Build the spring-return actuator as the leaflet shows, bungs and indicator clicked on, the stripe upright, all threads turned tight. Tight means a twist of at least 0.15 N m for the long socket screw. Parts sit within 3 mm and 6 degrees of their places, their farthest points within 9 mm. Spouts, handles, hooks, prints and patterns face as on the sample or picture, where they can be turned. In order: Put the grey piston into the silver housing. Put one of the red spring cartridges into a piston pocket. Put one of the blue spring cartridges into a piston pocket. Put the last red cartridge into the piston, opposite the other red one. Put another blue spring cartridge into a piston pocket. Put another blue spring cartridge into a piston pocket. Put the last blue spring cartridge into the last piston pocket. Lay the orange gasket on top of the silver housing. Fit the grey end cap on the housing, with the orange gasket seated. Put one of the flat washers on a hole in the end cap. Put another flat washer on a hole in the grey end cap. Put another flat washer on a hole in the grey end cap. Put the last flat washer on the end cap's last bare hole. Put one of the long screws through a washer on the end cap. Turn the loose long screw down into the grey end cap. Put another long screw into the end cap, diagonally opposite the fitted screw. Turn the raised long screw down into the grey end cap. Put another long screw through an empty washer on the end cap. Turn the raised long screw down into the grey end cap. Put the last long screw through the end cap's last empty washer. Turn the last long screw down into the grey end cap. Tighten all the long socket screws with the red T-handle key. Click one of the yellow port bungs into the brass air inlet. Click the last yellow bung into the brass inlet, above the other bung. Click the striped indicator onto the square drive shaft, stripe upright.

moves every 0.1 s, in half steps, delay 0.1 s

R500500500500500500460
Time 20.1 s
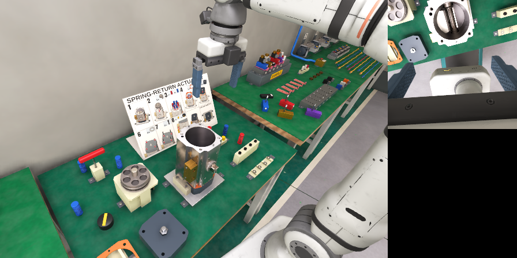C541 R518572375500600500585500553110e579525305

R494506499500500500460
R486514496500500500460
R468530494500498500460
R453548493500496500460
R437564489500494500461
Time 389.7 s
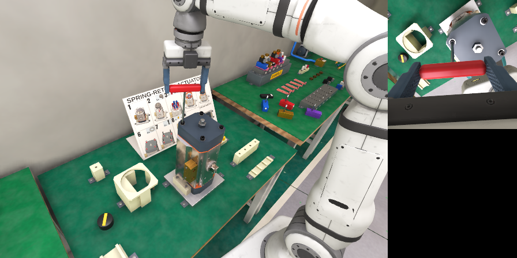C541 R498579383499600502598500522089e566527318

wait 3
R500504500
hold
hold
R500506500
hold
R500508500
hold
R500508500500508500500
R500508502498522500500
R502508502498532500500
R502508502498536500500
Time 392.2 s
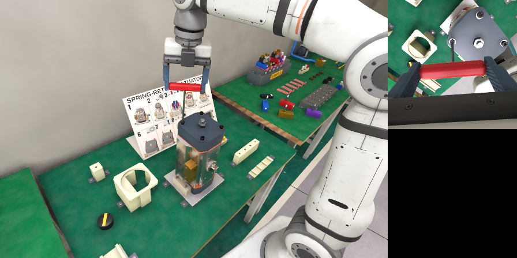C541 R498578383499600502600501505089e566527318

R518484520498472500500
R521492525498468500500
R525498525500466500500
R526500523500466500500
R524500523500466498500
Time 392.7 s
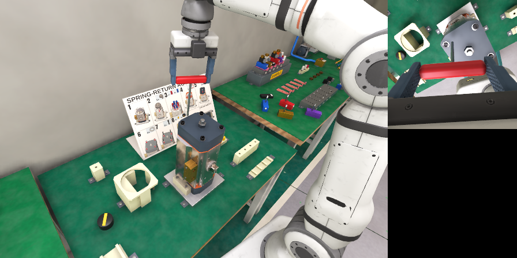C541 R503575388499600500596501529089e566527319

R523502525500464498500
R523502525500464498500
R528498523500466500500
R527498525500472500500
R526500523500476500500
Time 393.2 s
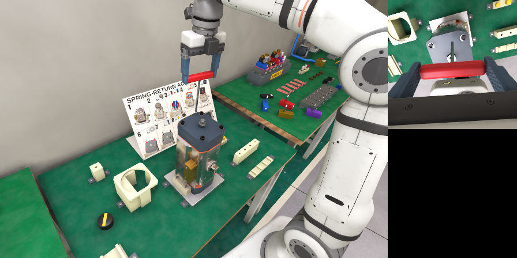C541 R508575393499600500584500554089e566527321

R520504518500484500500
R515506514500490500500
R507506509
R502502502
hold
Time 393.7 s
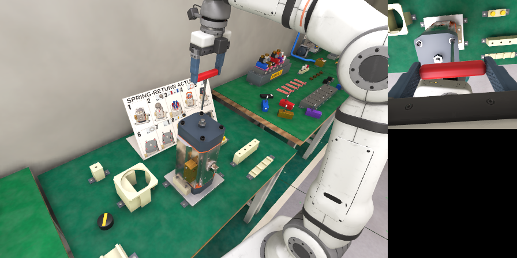C541 R514575398499600500574501567089e567527323

hold
R500500498
R500502496502500500500
hold
hold
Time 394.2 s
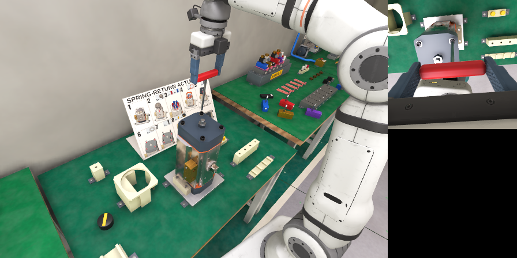C541 R514576398499600500574501567089e567527322

hold
hold
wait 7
R502498500
hold
R500498500
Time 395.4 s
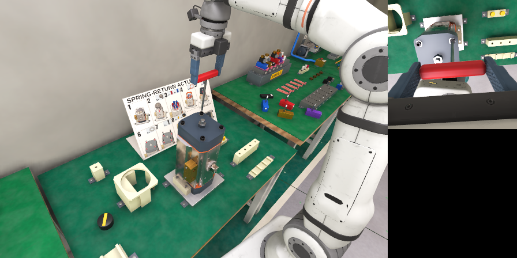C541 R514576398499600501574500567089e567527322

hold
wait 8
R500502500
hold
R500502500
R500502500
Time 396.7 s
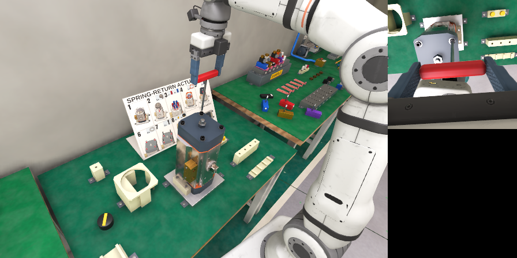C541 R514576398499600501574500567089e567527322

R500504500
R500504500
hold
R500502498
R500504498
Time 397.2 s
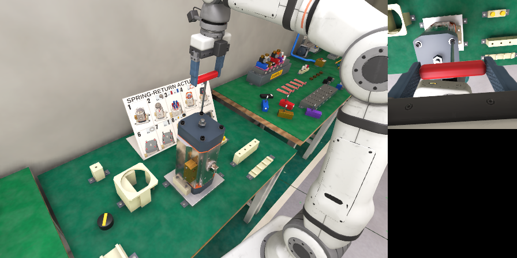C541 R514577398499600501574500567089e567527322

R500504500
hold
R500502500
R500504500
hold
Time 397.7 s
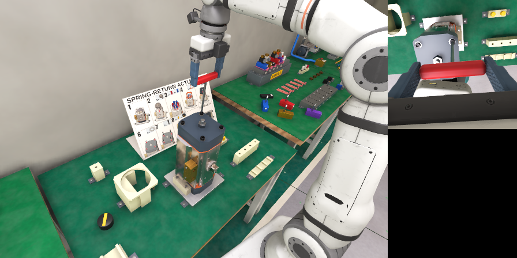C541 R514578398499600501574500567089e568527322

R502504500
hold
R500504500
hold
R500504500
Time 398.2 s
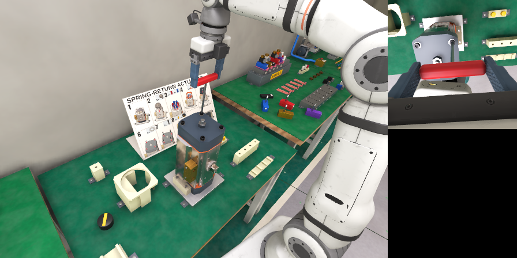C541 R514579398499600501574500567089e568527321

hold
R500504500
hold
hold
R500500500
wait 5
R500502500
hold
R500504500
hold
hold
hold
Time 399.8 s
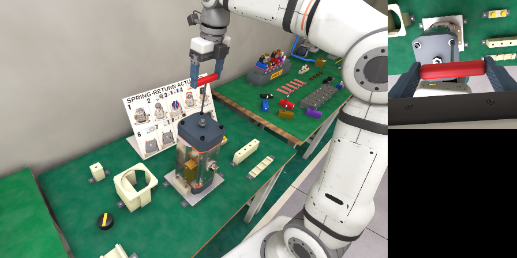C541 R514579398499600501574500567089e568527321

hold
hold
R500502500
hold
R500504500
hold
R500504502
R498504502
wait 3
R500502500
hold
R500504500
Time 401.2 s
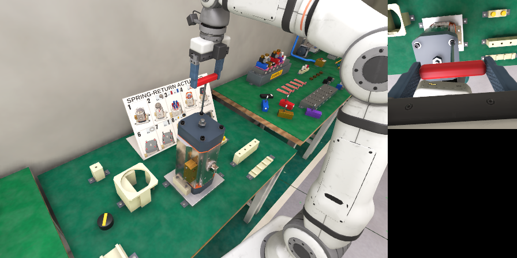C541 R514579398499600501574500567089e567527322

hold
hold
R498504500
hold
hold
R500504500
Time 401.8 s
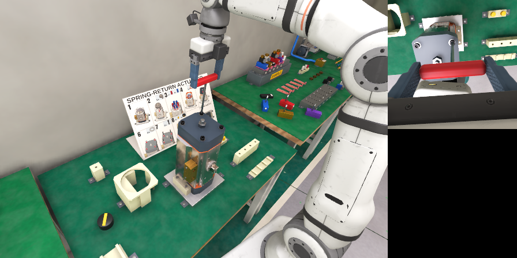C541 R514579398499600501574500567089e567527321

hold
R500502502
hold
R500504502
R502504500
hold
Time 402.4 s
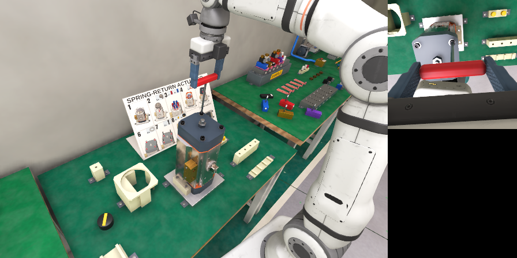C541 R514579398499600501574500567089e567527322

hold
hold
R500502500
hold
R498504500
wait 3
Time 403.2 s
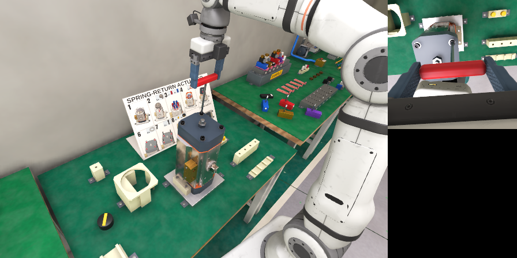C541 R514579398499600501574500567089e568527321

hold
R500498500
R502496498502500502500
hold
R502494496504500502500
R502494496504500502500
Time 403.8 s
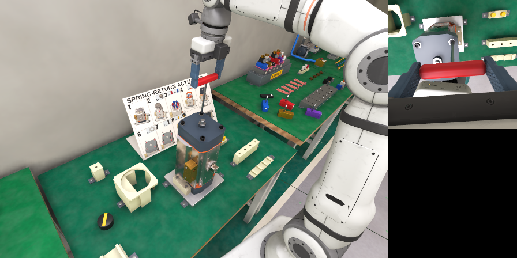C541 R514579397498600502574500567089e568527321

hold
hold
hold
hold
R500500500
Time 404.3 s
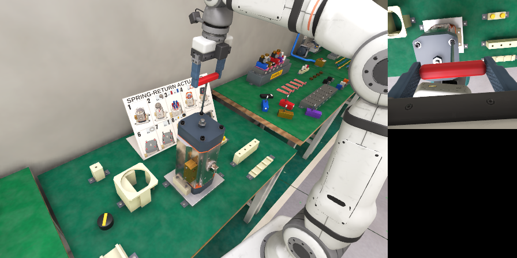C541 R514578397497600503574500567089e569527319

hold
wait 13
R500500498
R500502498
R500504500
R500506500
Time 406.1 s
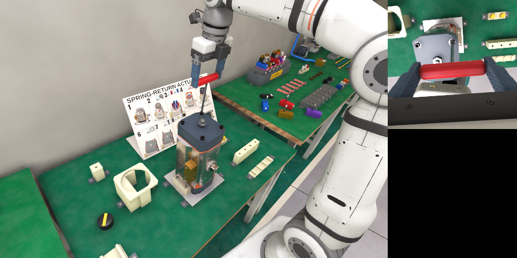C541 R514578397497600503574500567089e569527319

R500506500
R500504500
R500504500
R500504500
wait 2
R500506500
hold
R500500500500500500500
hold
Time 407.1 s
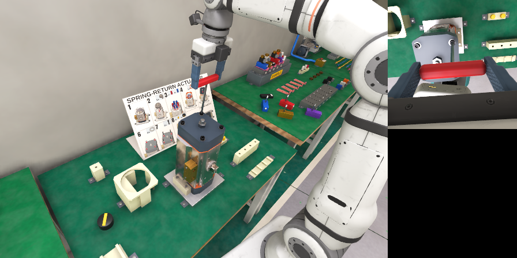C541 R514579397497600504574500567089e569527319

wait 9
R500502500
hold
R500504500
R500504500500504500500
R500504500500510500500
R500504500500516500500
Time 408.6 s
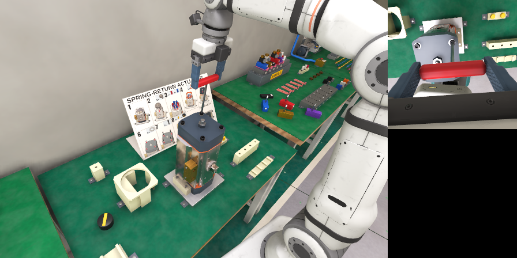C541 R514579397497600504575500566089e569527319

R500504500500518500500
R500500500500498500500
hold
hold
hold
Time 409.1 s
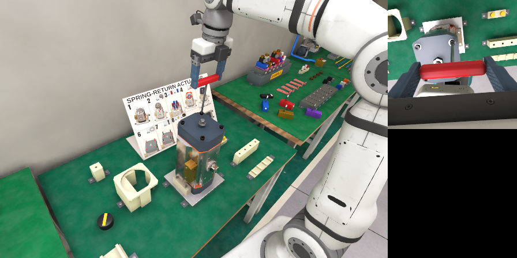C541 R514579397497600504577500564089e569527319

hold
hold
R500502500
hold
R500504500
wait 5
R500506500
hold
R500504500
hold
R500506502
hold
R500508500
R500508500500502500500
R500508500500514500500
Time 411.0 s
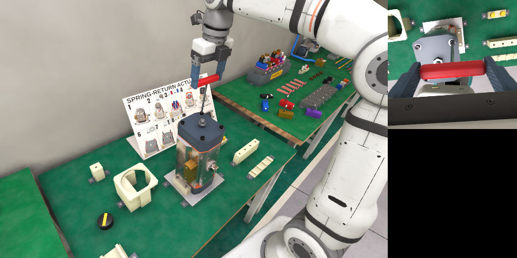C541 R514579397497600504577500564089e570527319

R500508502498528500500
R500508502498538500500
R500500500500498500500
R500500500
hold
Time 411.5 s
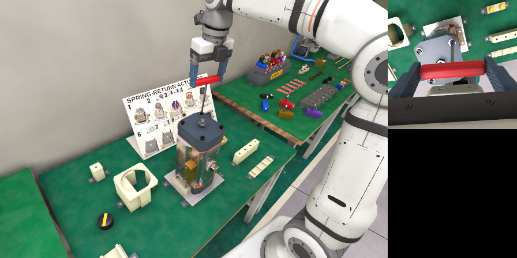C541 R514579397497600504585500553089e569527319

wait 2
R500490500500498500500
R502480496
R514474485500496500500
R525478471498492498500
R543486455496488498500
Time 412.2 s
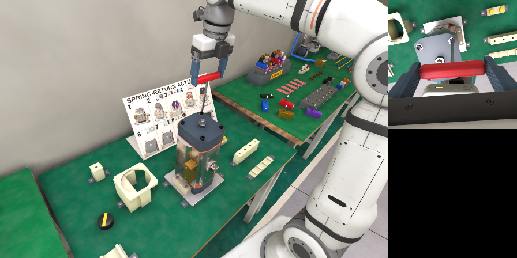C541 R515576396497600504581500559089e570526318

R552496445494488497500
R555500444496490498500
R545500455496492498500
R530504469498494498500
R516506482
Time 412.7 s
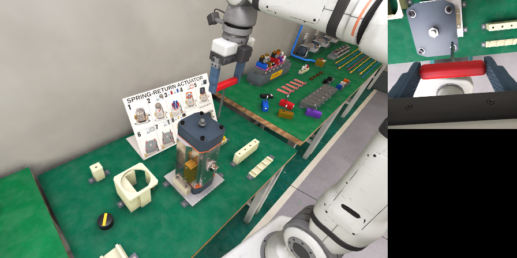C541 R527575383499600501575500566089e579525306

R507506489
R502502496
hold
hold
R500500500
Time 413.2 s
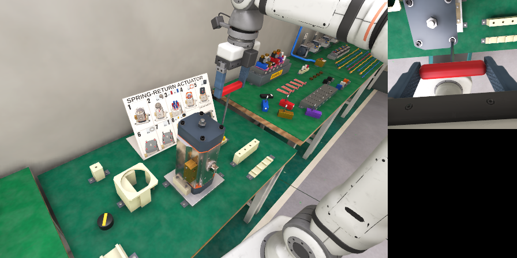C541 R529576381499600500574500567089e580525303

R500502500
R496502504498500498500
hold
R498500502
hold
hold
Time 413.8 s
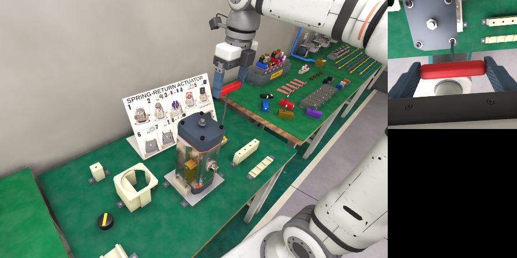C541 R528576382500600500574500567089e580525304

hold
hold
hold
hold
R500500500
hold
hold
R500498500
hold
R500498500
R500498500
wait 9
R500502500
hold
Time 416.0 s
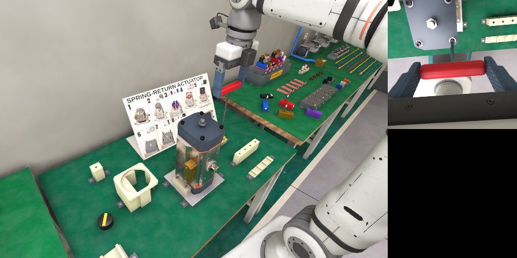C541 R529576381500600500574500567089e580525304

R500504500
hold
R500504500
hold
R500502500
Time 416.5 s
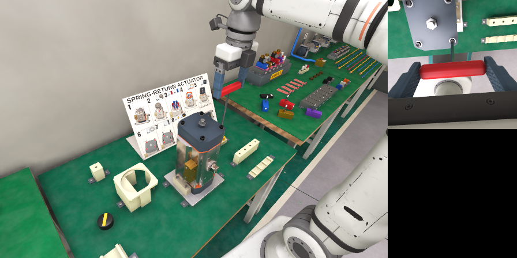C541 R529576381500600500574500567089e580525304

R500502500
R500504500
R500504500
hold
R500502500
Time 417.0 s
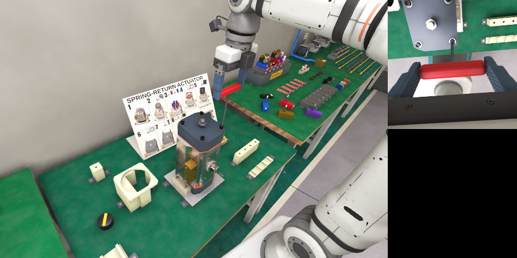C541 R529578381500600500574500567089e580525304

R500502500
R500504500
hold
R500504500
hold
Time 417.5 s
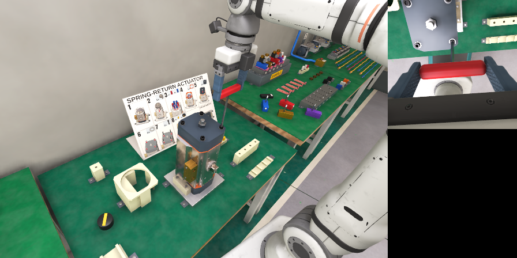C541 R529578381500600500574500567089e580525304

hold
R500502500
R500500500
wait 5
R500502500
hold
R500504500
hold
hold
R500502500
hold
R500504500
hold
hold
hold
hold
R500502502
hold
R498504502
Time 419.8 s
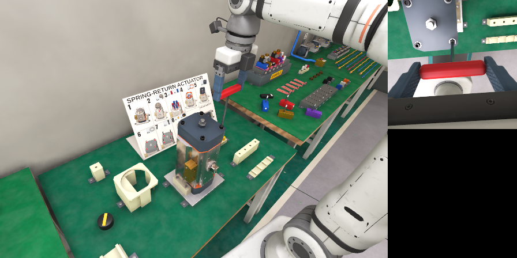C541 R529578381500600500574500567089e580525304

hold
hold
R500502500
hold
R500504500
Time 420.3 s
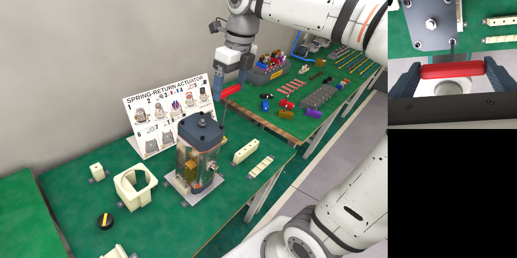C541 R529578381500600500574500567089e580525304

hold
hold
R498502500
hold
R500504500
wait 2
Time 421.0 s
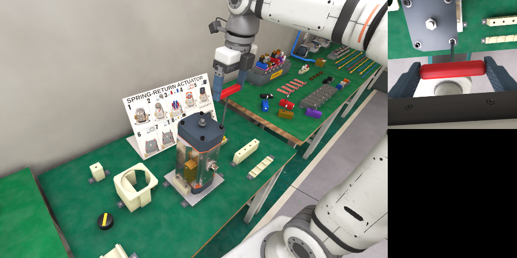C541 R529578381501600500574500567089e580525304

hold
hold
R502502502
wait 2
R500504500
hold
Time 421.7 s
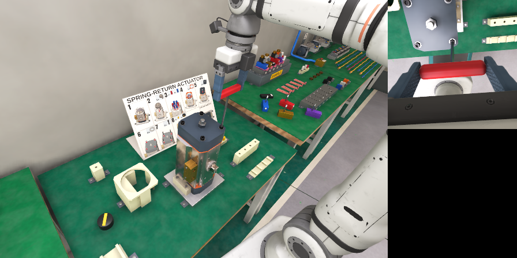C541 R529578381500600499574501567089e580525304

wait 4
R500502500
hold
hold
R500498500
hold
R502496498502500502500
R502494498
R502494498502500502500
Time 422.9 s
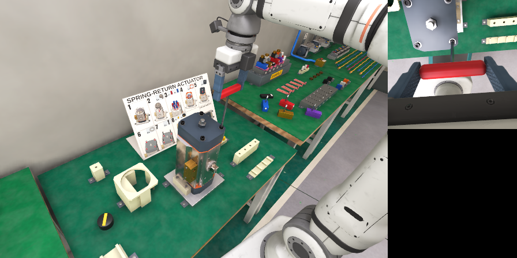C541 R529578381499600500574500567089e580525304

hold
hold
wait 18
R500502498
R500504498
R500504500
